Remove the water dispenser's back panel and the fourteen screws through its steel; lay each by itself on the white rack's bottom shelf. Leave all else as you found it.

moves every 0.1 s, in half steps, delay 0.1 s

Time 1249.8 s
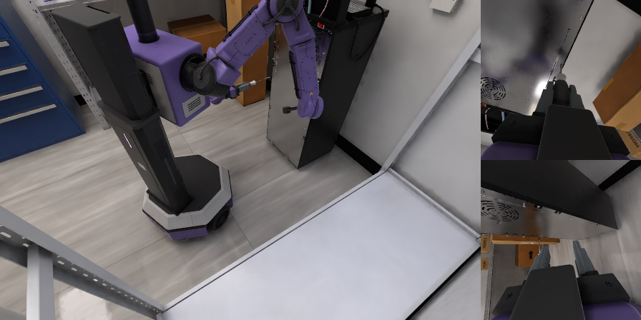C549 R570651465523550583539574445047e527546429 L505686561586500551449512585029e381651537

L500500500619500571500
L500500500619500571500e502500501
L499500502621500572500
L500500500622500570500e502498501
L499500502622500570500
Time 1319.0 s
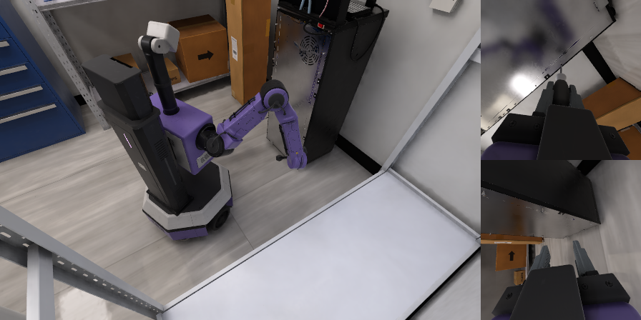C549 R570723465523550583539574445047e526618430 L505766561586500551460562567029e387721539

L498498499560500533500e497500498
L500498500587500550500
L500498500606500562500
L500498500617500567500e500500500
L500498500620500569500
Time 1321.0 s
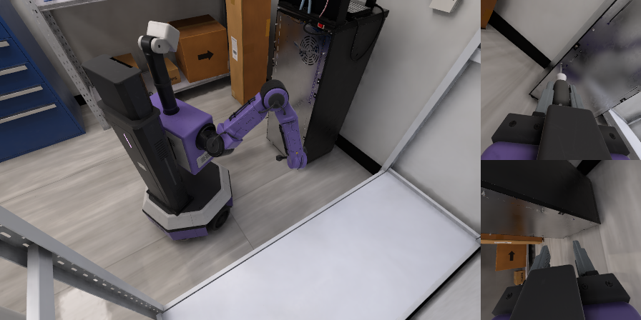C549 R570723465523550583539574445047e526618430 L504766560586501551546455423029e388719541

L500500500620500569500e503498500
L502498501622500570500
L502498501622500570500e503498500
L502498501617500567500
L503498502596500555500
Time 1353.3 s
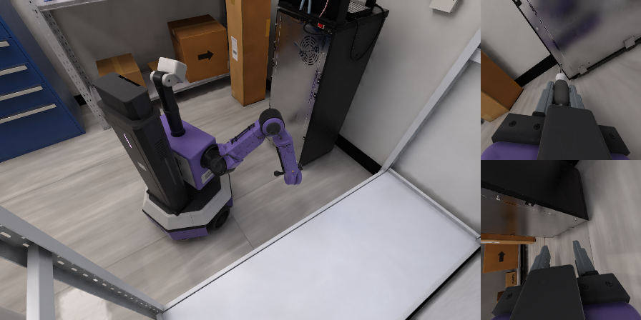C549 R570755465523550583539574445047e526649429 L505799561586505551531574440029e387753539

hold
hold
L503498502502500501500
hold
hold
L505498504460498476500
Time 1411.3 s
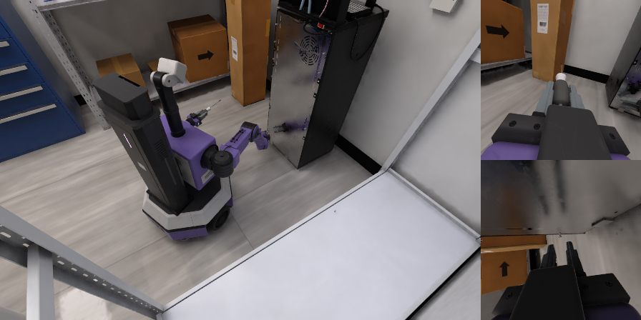C549 R539799577518539590525587457023e506711483 L429754586560500580580505440029e324711541

R510514534
R508508520
R505504511
hold
hold
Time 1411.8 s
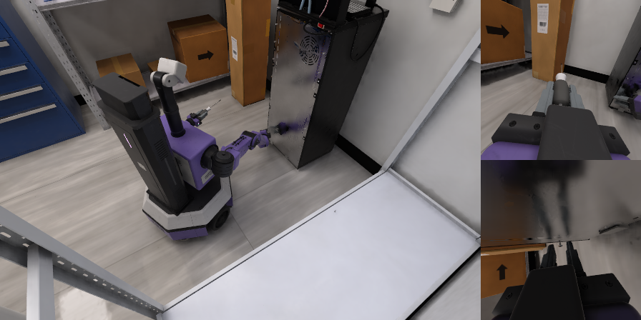C549 R540803584518539590525587457023e504723480 L429754586560500580580505440029e324711541

hold
hold
R500500500500500500477
hold
hold
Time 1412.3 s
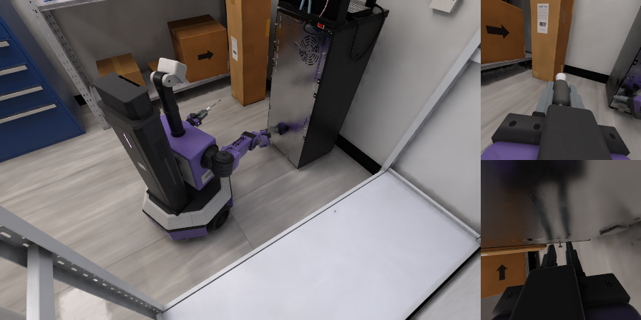C549 R541803584519539590525587457008e504724479 L429754586560500580580505440029e324711541

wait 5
R498500499
R496500499
R492500497
hold
hold
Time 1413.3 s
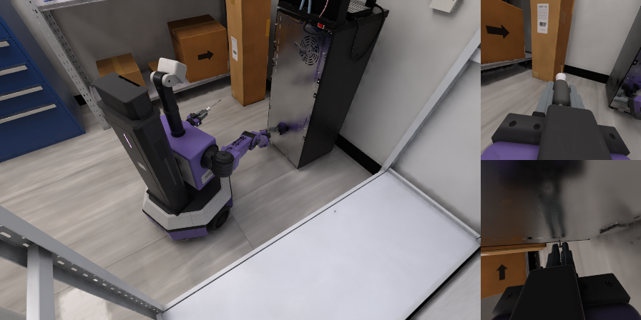C549 R540803584519539590525587457007e504723480 L429754586560500580580505440029e324711541

hold
hold
R487500493
R474498481
R462496458497498500500
R464494430494496498500e507410517
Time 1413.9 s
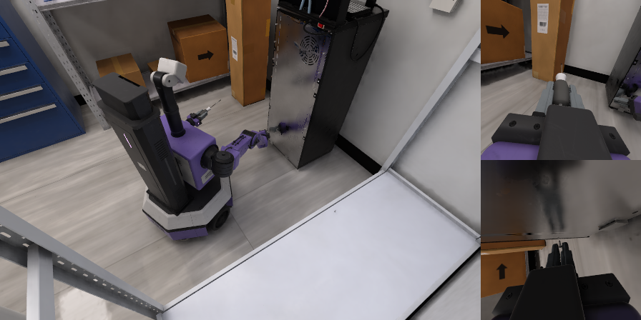C549 R538803583518539590525587457007e504720481 L429754586560500580580505440029e324711541

R488488400485492497500e529392504
R519482378480490498500
R540476366475488497500
R549476360474486499500
R554474359474486499500
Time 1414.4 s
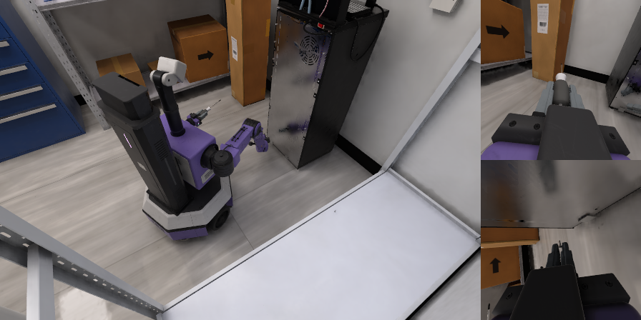C549 R536801567516546588528583452007e509701482 L429754586560500580580505440029e324711541

R557476356472486497500
R557476356472486497500
R558476354472486497500e538430454
R560476356472484497500e535436451
R558476354472486497500e531440451
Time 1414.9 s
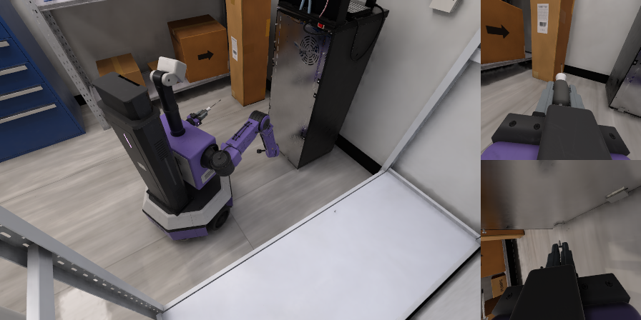C549 R548795536509562578536571440007e518684474 L429754586560500580580505440029e324711541

R558476354472486497500e528446451
R558476354472486497500e524452453
R561476354472486497500
R561474354472486497500
R561474354472486497500e510472473
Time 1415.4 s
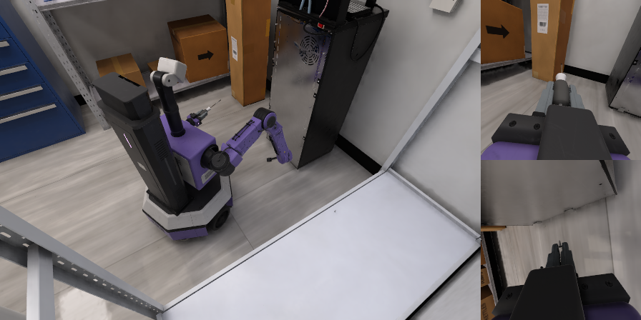C549 R560790508504575566544558432007e524673465 L429754586560500580580505440029e324711541

R559476353472486497500e508480479
R560476351472486497500
R560474351472486497500
R562474352471486496500
R562474352471486496500
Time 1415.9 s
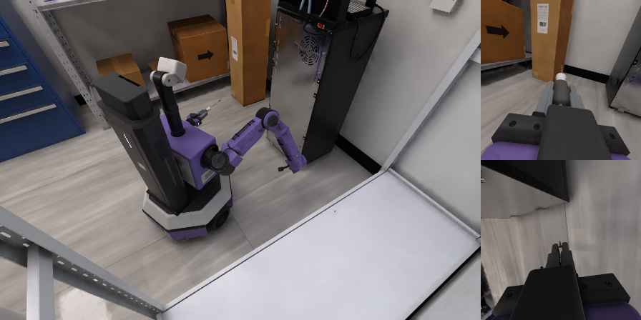C549 R571786483500584554551546427007e526669459 L429754586560500580580505440029e324711541

R562474352471486496500
R560474351472486497500
R560472351472486497500e526506464
R560472351474486496500
R561472354472486495500
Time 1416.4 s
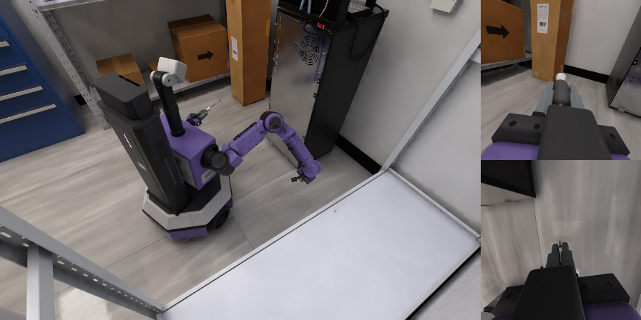C549 R584780451498594535560530426007e530669454 L429754586560500580580505440029e324711541

R559472353472486495500
R559472353471486496500
R559472353472486497500e532526452
R561472354472486497500e531528446
R560476356474488496500e534534443
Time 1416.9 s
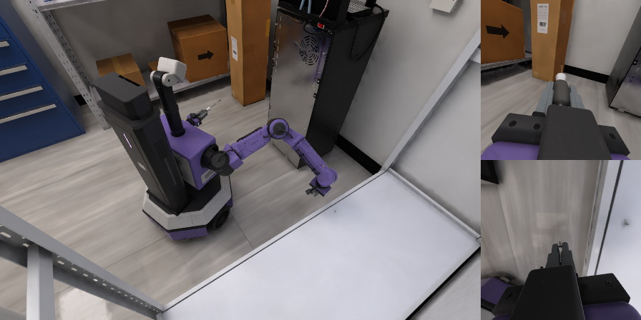C549 R596774422498598517568514428007e536673446 L429754586560500580580505440029e324711541

R557500366475488494500e534546443
R549530385478490496500e531556443
R533558420485492497500e527562455
R519574457e519560470
R508570481e512550484
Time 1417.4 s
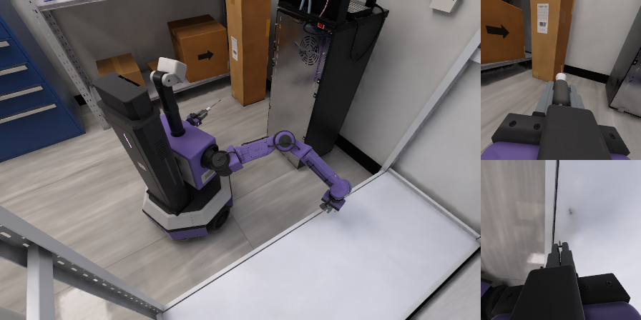C549 R606774399499600503573503432007e543683434 L429754586560500580580505440029e324711541

R504560495e506538492
R500538500e502522497
Re504512495
hold
hold
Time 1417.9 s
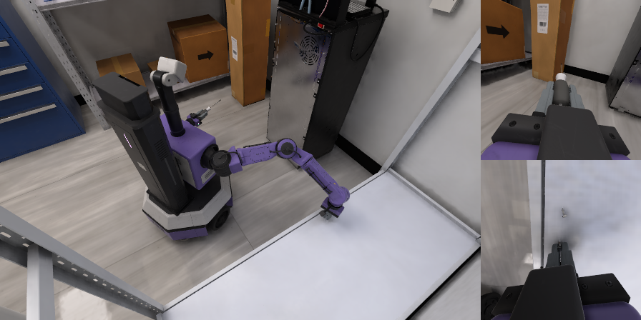C549 R608786395500600500574500433007e545690432 L429754586560500580580505440029e324711541

hold
hold
R500500500498500499516
hold
hold
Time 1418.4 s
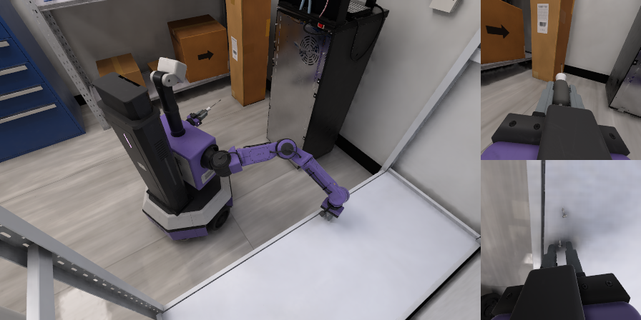C549 R608787395500600500574500433021e545690432 L429754586560500580580505440029e324711541

R500500500500500500500
R500474503
R499432504502500501500
R495406528507504500500
R487410569520510500500e477424528
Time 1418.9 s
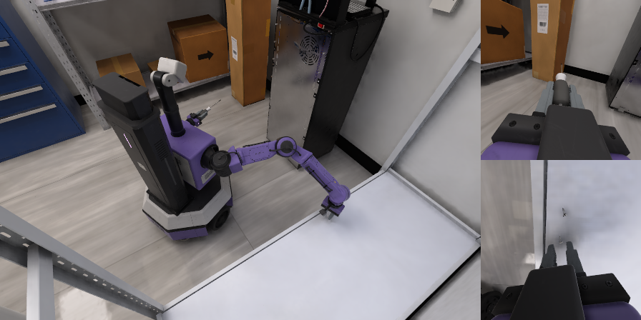C549 R608781395500600500574500433023e544688433 L429754586560500580580505440029e324711541

R479436608530516499500e473426530
R472462635539520501500
R470478648542522500500
R468486654543524502500
R468486657545524503500e472456525
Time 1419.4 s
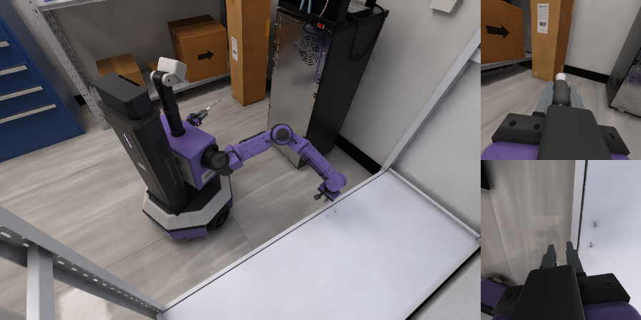C549 R603770417502598521566515426023e539674439 L429754586560500580580505440029e324711541

R465486658545524503500e473456520
R465486658545522503500e473458517
R464486656544522500500e473462517
R462484655544522500500e472464515
R462482652544524500500e475468511
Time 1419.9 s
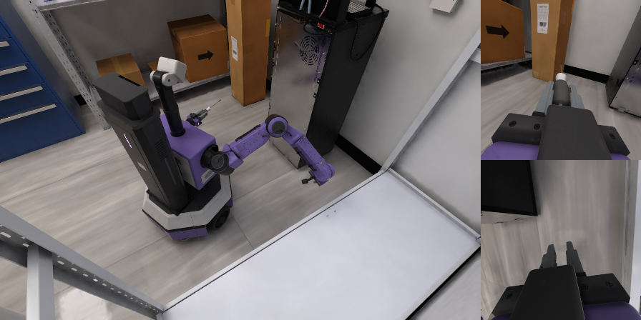C549 R596768448507587548554538425023e534666444 L429754586560500580580505440029e324711541

R462480652544524500500e477470508
R460480651543522502500
R459480650543522502500
R458478647543522502500
R461480637542522500500
